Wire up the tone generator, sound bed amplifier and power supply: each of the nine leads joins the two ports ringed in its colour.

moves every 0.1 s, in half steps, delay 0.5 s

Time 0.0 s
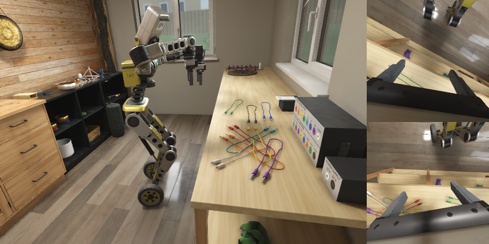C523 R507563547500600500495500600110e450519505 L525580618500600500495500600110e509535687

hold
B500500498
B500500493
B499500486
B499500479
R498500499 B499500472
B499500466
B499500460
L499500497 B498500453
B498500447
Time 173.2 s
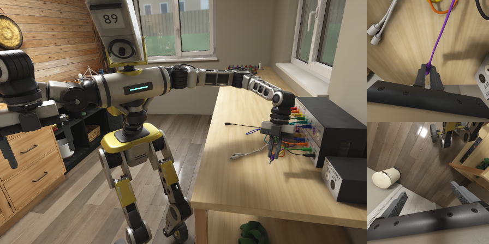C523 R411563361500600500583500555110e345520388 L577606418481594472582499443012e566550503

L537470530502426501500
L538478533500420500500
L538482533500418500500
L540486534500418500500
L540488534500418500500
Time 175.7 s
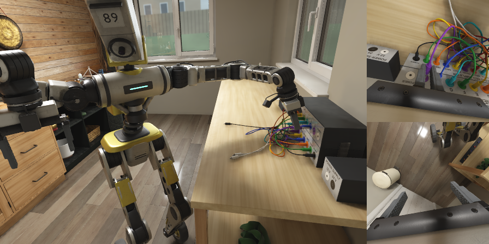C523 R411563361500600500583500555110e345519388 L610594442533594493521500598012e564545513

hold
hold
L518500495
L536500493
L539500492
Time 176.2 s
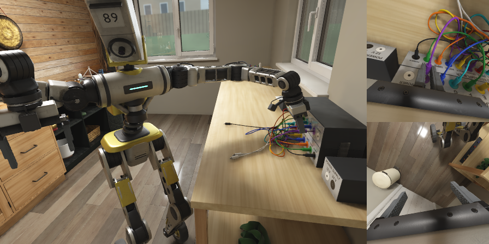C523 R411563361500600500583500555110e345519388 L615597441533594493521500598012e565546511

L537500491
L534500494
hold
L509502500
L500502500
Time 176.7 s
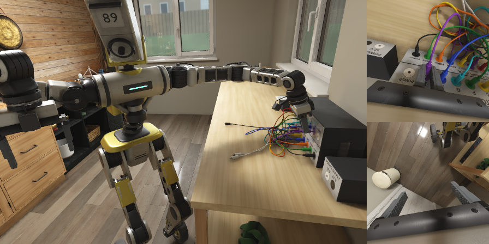C523 R411563361500600500583500555110e345519388 L618596440531595494521499598012e566546506

L497502501
hold
hold
L508502497
L515502496
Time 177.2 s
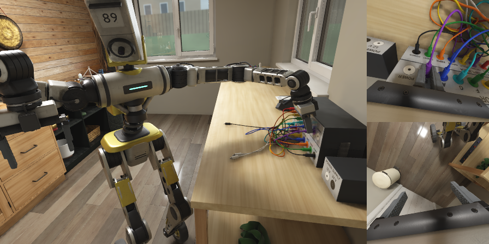C523 R411563361500600500583500555110e345519388 L621596440532595494522499598012e566546505

L517502497
Le500494500
L514502498
hold
L512502497
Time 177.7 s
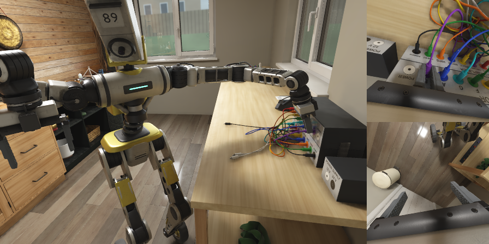C523 R411563361500600500583500555110e345519388 L621596440532594494521499598012e566546505

L504502500499500497500
L497500501498500499500
L495500502
hold
hold
L500498500500500500500
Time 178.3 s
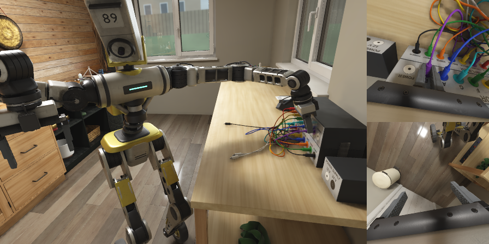C523 R411563361500600500583500555110e345519388 L621596440532595494521499598012e566545505

hold
hold
hold
L497500501500500500512
hold
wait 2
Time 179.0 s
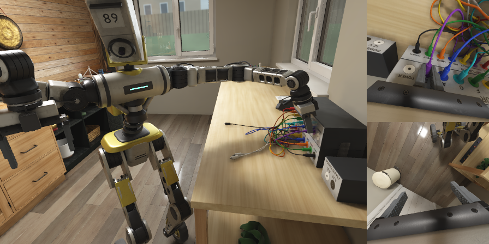C523 R411563361500600500583500555110e345519388 L621596440532594493522500598012e566545506

L500498500
L495492502502500501500
L486482502
L472468503500506500500
L460458506500516500500
L447462504500536500500
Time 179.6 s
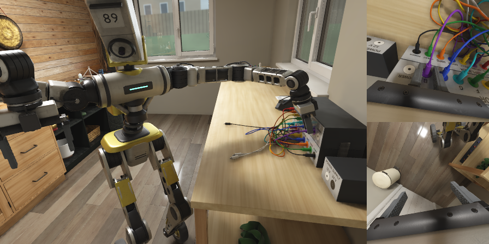C523 R411563361500600500583500555110e345519388 L621596440532594493522500598024e566545506

L440474501500556500500
L433488498500572500500
L428498498502582501500
L426502499502588501500
L424506498499590502500
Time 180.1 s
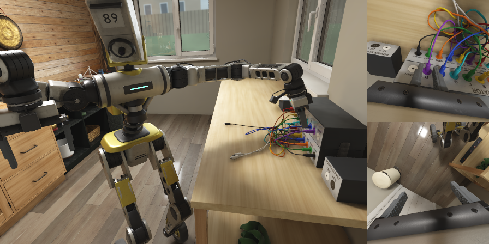C523 R411563361500600500583500555110e345519388 L612588441531594489535500594024e565544512

L424510498499590502500
L425512501500588500500
L424514502500588500500
L423518504500590500500
L423522504500590500500
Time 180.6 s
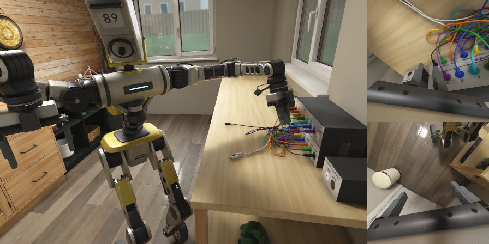C523 R411563361500600500583500555110e345519388 L595587441517595472586499551024e561544523

L425526505500590500500
L425532505499590502500
L426536508499588502500
L434538509500578500500
L446538508500566500500e511504476
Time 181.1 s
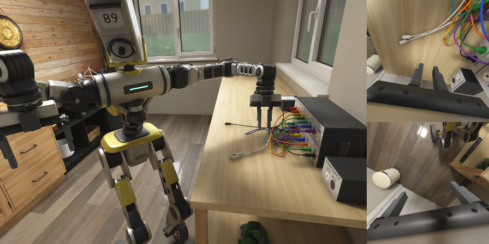C523 R411563361500600500583500555110e345519388 L574590441491594469595499470024e559544528

L464532506500548500500e511500481
L481524502500526500500
L493512501500510500500
L497504501
hold
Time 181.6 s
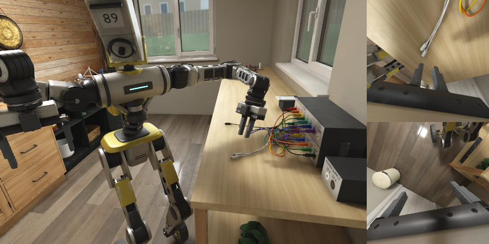C523 R411563361500600500583500555110e345519388 L553601444470594486541500409024e561546523

L500500500500500500500
L500502500500500500493
L496520494512500503500
L492546488527502508500
L491560485534502511500
L489560486534502511500
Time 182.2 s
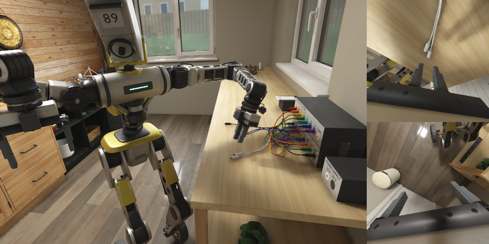C523 R411563361500600500583500555110e345519388 L551604444468594490529500404024e562546521

L491550496523500506500
L497540503510500502500
L498528508
L498516504
L500508500
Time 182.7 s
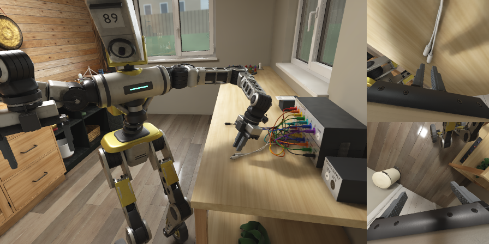C523 R411563361500600500583500555110e345519388 L548616441461591512527524407017e566551505

hold
L502500490
L506500483498500499500
L507502485486500496500
L505504494473500492500
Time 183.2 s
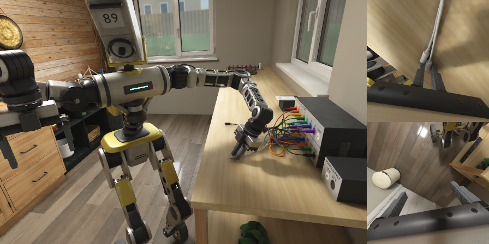C523 R411563361500600500583500555110e345519388 L548622442460590516526528408017e566554503

L504504502467500491500
L504504502465500490500
L504504502477500494500
hold
L501500498498500499500
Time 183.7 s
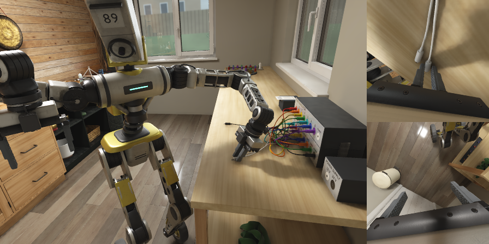C523 R411563361500600500583500555110e345519388 L549623439463593507527518405017e565553505

hold
L500500500500500500483
hold
hold
hold
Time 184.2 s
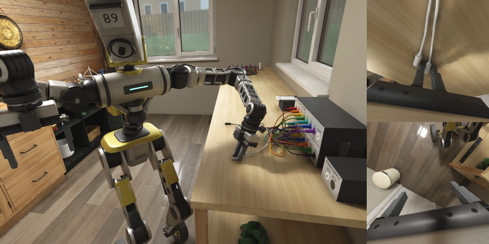C523 R411563361500600500583500555110e345519388 L550624440467594491527500404017e564552514

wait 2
L500488500
L502472501
L505450503
L507432503500498500500
L513424500500488500500
L524424496500474500500
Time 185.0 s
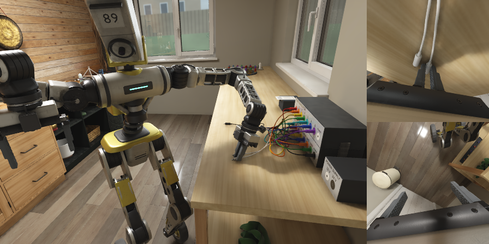C523 R411563361500600500583500555110e345519388 L550624440467594491527500404012e564552514

L537434491500454500500
L550446488502436501500
L558454485501422503500
L564458485500414500500
L566464486498410499500
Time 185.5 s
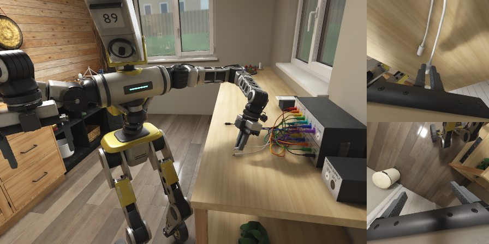C523 R411563361500600500583500555110e345519388 L552607440468594488534500406012e563548518

L568470487500410500500
L569474488500410500500e503490499
L568478487500410500500e506492492
L567480489500410500500e509496484
L568484492500410500500e511498476
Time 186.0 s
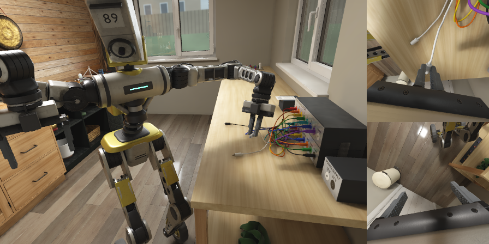C523 R411563361500600500583500555110e345519388 L565594436479594473580500441012e562545522

L567486493500412500500e514498469
L566490495500410500500e514498460
L564494494500410500500e515498454
L562496495500414500500e514498447
L557500495500426500500e511498448
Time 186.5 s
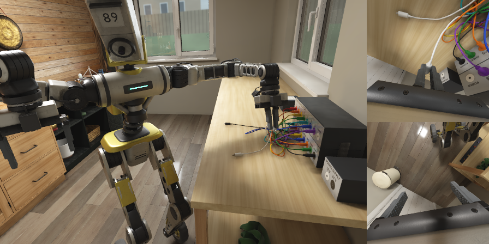C523 R411563361500600500583500555110e345519388 L584587433507594467598500521012e562544521

L551504495500442500500e510500454
L537506497500466500500e506500468
L523506497500484500500e503502484
L510504498e503500495
L503502499
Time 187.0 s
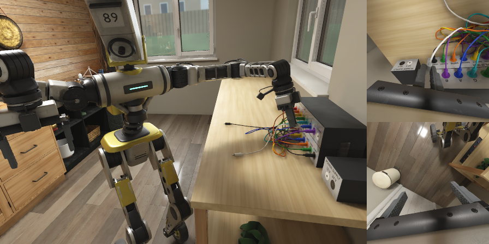C523 R411563361500600500583500555110e345519388 L603585431530594485544500590012e566543507

hold
hold
L507518499499498497500
L512536497
L514544498
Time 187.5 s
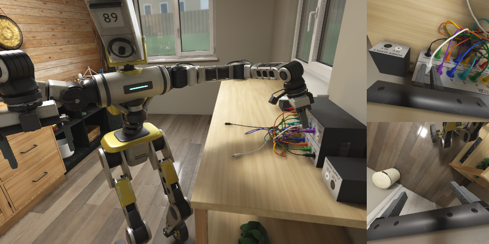C523 R411563361500600500583500555110e345519388 L610586431533594492522500597012e567543502

L514540498499498497500
L517526497
L520512496500500500500
L522502495
L522500495
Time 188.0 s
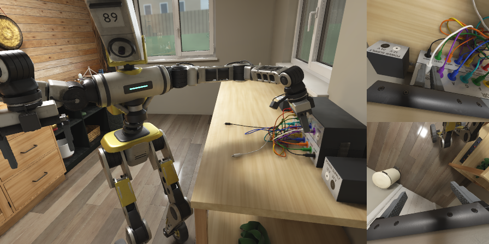C523 R411563361500600500583500555110e345519388 L612593430534594492521500598012e567545501

L515498496
hold
hold
L517500497
L525500494
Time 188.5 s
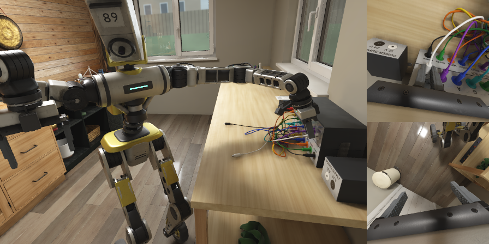C523 R411563361500600500583500555110e345519388 L617596429534594493521500598012e567546498

L524500496
L520500496
hold
hold
L505500498
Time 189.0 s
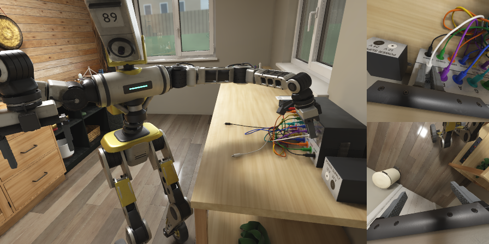C523 R411563361500600500583500555110e345519388 L618596429533594493521500598012e567546496

L497500501499500497500
L496500500500500500500
hold
hold
L496500500499500502516
hold
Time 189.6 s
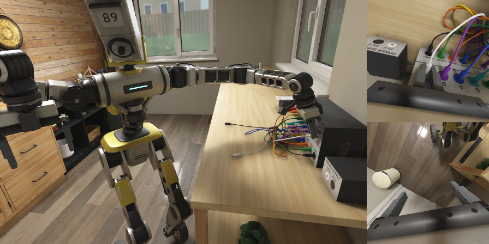C523 R411563361500600500583500555110e345519388 L619596429534594493521500598012e567546497

hold
hold
L497494501
L492484503
L482472505500504500500
L471462506500510500500
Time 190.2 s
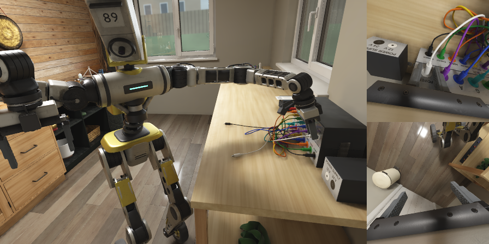C523 R411563361500600500583500555110e345519388 L618596429533594493521500598028e567546497

L459462508500524500500
L451468511500542500500
L446480512500562500500
L444492512500576500500
L441498513502582501500
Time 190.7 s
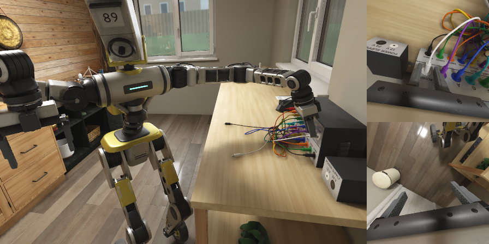C523 R411563361500600500583500555110e345519388 L616593429533594492522500598028e567545499

L441502514502584501500
L439504514500586500500
L441506514500586500500
L440510516502586501500
L439512518500586500500
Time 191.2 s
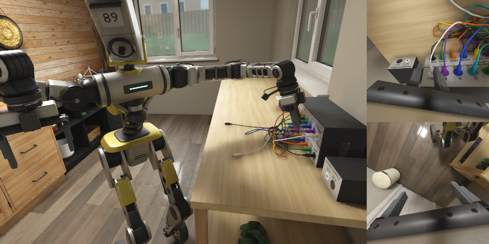C523 R411563361500600500583500555110e345519388 L603586432527594478563500578028e565544512

L438514520500586500500
L438516520500586500500
L440522521500586500500
L441526523500586500500
L441528523502586501500
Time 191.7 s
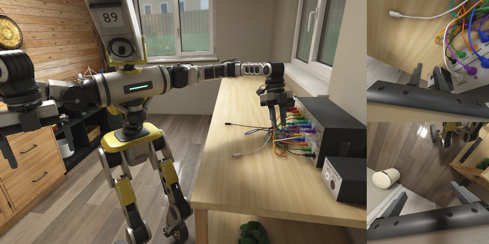C523 R411563361500600500583500555110e345519388 L585587437500594466600500501028e561544524

L441530523500586500500
Re502500501 L448532522500578500500e505500489
L458534520500566500500
L470528513500548500500
L481524509500528500500
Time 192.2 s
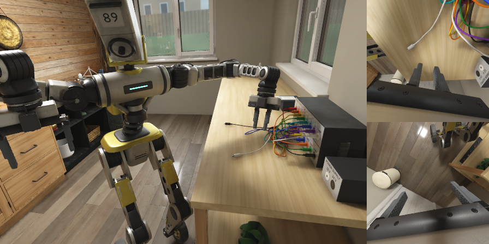C523 R411563361500600500583500555110e345519388 L568593443476594476570500428028e561545525

L491516505500514500500
hold
hold
hold
L496514498500498500500
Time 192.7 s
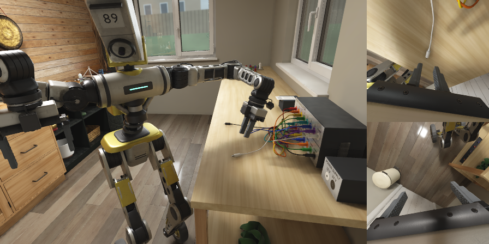C523 R411563361500600500583500555110e345519388 L557601448467594494519500402028e562545522

L493530497500496500500
L488546497500492500500
L486554496500490500500
L485556495500492500500
L487552494500494500500
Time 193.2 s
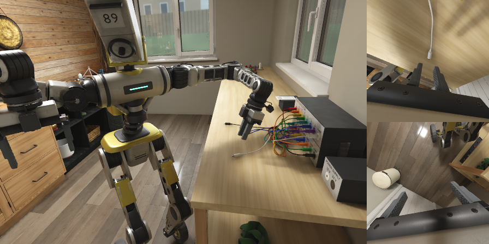C523 R411563361500600500583500555110e345519388 L556603448467594496513500401028e562546522

L493542497
L498532499498498499500
L500524500
L500516500
L500508500
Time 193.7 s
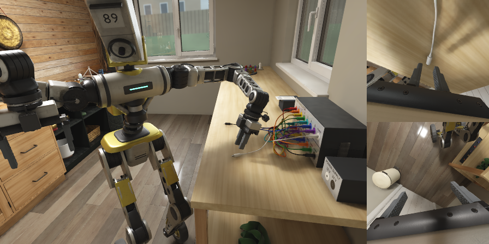C523 R411563361500600500583500555110e345519388 L553615447467594494519500402028e562548521

hold
L500500500
hold
L500500500500500500471
hold
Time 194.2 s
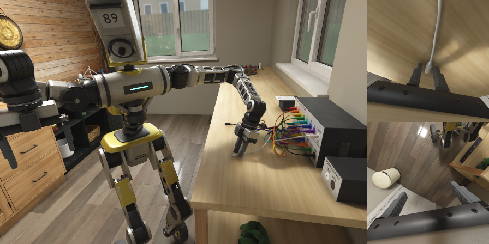C523 R411563361500600500583500555110e345519388 L552624447467594493521500402028e562550519

hold
hold
L500498500
L502488501
L504474500
L507456499500496500500
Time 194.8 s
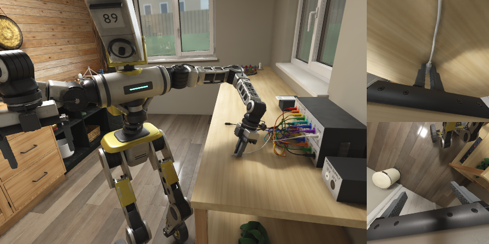C523 R411563361500600500583500555110e345519388 L552624447467594493521500402012e562550519

L511442496502490501500
L520440485502476501500
L529448471500460500500
L539460458500438500500
L546472448500422500500
L550480444500416500500e508494484
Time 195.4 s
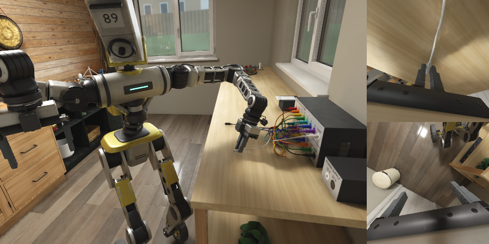C523 R411563361500600500583500555110e345519388 L553617447467594492523500403012e562549521

L553482443500414500500
L553486443500414500500
L552492445500412500500
L554494445500412500500
L553494447500412500500
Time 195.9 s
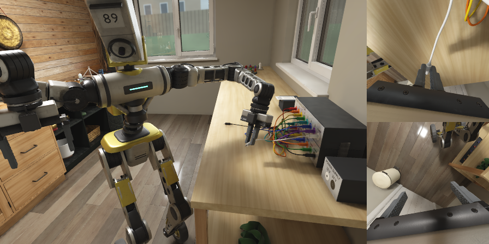C523 R411563361500600500583500555110e345519388 L564605435477594475575500433012e563547519

L553496447500412500500e512500441
L552500449500412500500e510496434
L553506452500412500500
L552508454500412500500
L550510453500414500500
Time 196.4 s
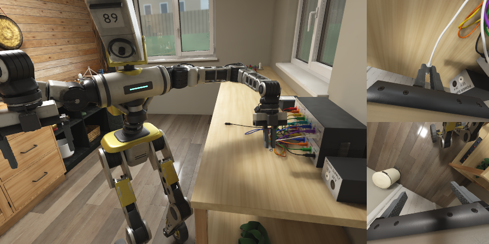C523 R411563361500600500583500555110e345519388 L577602421500594467600500501012e565547512

L550514455500418500500
L546516462500430500500
L540516470500446500500
L529514480500466500500
L518510489500484500500
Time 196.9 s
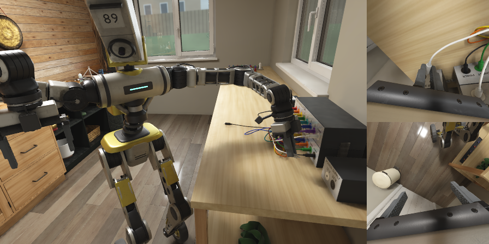C523 R411563361500600500583500555110e345519388 L591603408524594478568500574012e567548494

hold
L503502499
hold
hold
L500500500500498500500
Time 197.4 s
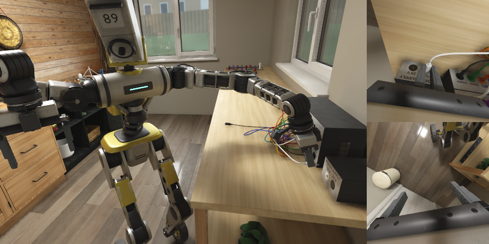C523 R411563361500600500583500555110e345519388 L602607399531595493523500597012e563550473

L503510499e498496499
L510528498
L515540496499500497500
L515546496499498497500
L517534497
L518516495
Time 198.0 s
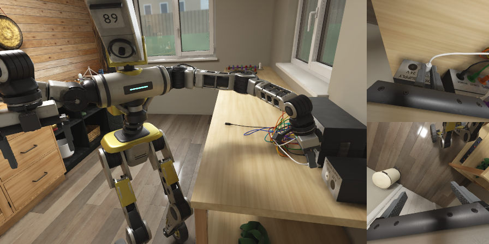C523 R411563361500600500583500555110e345519388 L603608399532595493522500598012e563550471

L520504494
L523500493
L518500495
L512500497
hold
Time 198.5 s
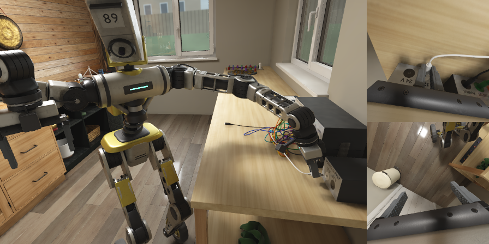C523 R411563361500600500583500555110e345519388 L607617398533594493521500598012e561554468

hold
L518500495
L525500494
L520500494
hold
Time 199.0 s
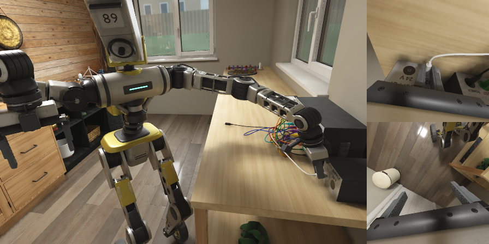C523 R411563361500600500583500555110e345519388 L610617398532595494521500598012e560555464

L508500497
L500500500
L498500499
hold
hold
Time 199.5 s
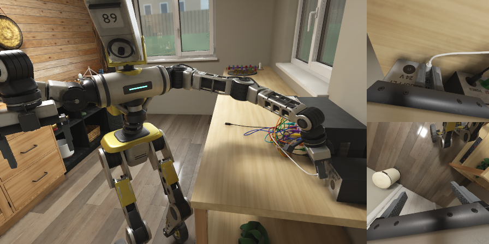C523 R411563361500600500583500555110e345519388 L611617397531595494521499598012e558555462

L498500499500500500516
hold
L500498500
hold
hold
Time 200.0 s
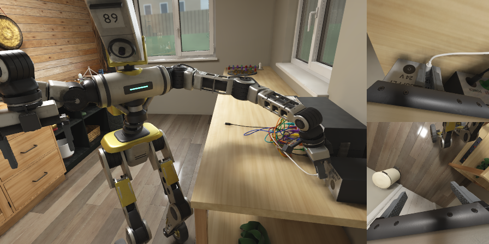C523 R411563361500600500583500555110e345519388 L611617397533594493521500598012e560555464

L497490501
L492478503
L488458503
L482440505
L477432516499500502500e516464536
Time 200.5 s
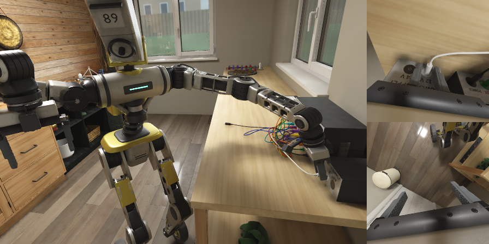C523 R411563361500600500583500555110e345519388 L611617397533594493521500598028e560555464

L472432531500500504500
L468440556502500510500
L463452580504500515500
L463464604506500520500
L461470618505500522500
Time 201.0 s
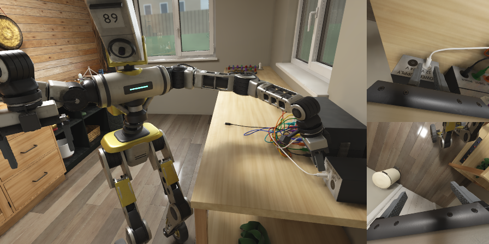C523 R411563361500600500583500555110e345519388 L607607398533594493521500598028e562551468

L459474627504502524500
Re500500500 L458478628506502525500e491488610
L458486628506500525500
L457494628505500527500
L457504628505500527500
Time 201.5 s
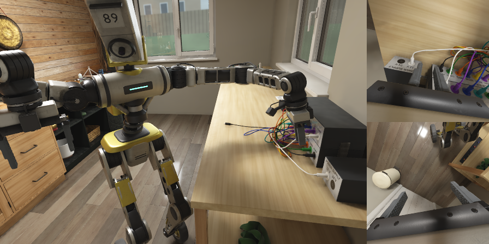C523 R411563361500600500583500555110e345519388 L597592422519598496521500598028e567544494

L458510628506500525500
L458514628506500525500
L458516628506502525500
L458518628506502525500
L459522627506500525500e438500573
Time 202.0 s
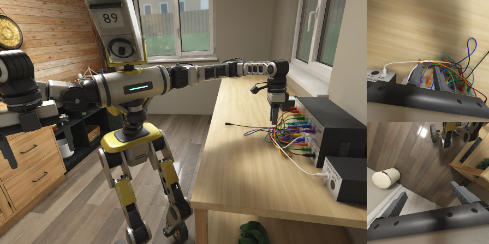C523 R411563361500600500583500555110e345519388 L586589457497600500522501598028e561543523

L460526625506500525500e438502564
L461530623507500523500e437494555
L459534622507500523500e442478544
L461534618505500522500e449472534
L468532604504500520500e460478524
